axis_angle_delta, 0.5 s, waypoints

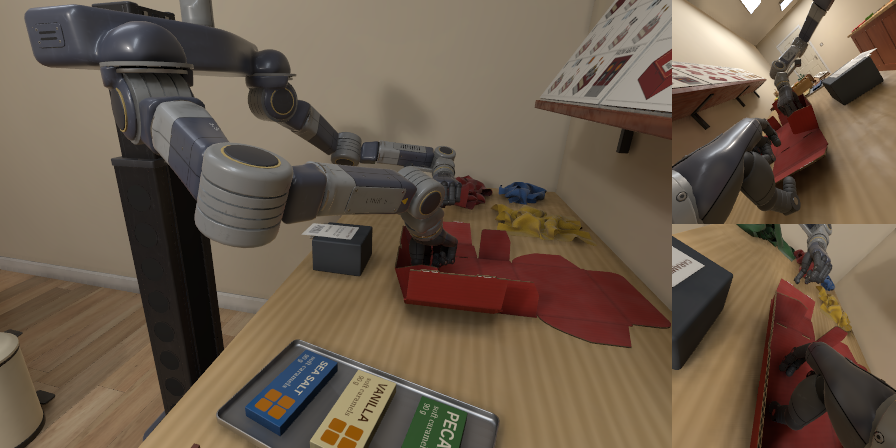R 503 -11 17, 1 1 -100, 28 96 1, 47, tips 14 17 123, 23 79 125, 7 79 125, -10 41 65, -21 39 58. L 517 276 57, 5 -53 -85, -7 84 -53, 31, tips 16 -15 107, 16 -79 108, 6 -44 74, -10 -40 66, -21 -39 59. Base. Camera 525 -714 378, -27 90 -34, 96 28 -1

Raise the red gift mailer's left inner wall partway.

right position: -0.3 -0.3 -1.6; rotation: -0.68 0.59 0.43 0.6; gripper: 5.0; thumb: 0.1 -0.2 0.1; index: 0.0 0.1 0.1; middle: 0.0 0.0 0.1; ring: 0.0 0.0 0.0; little: 0.0 0.0 0.0
left position: 0.3 -0.7 -2.7; rotation: 1.00 0.00 0.02 2.6; gripper: 3.1; thumb: 0.0 0.0 0.0; middle: 0.0 0.0 0.0; ring: 0.0 -0.1 0.0; little: 0.0 0.0 0.0
base: 0.0 0.0 0.0
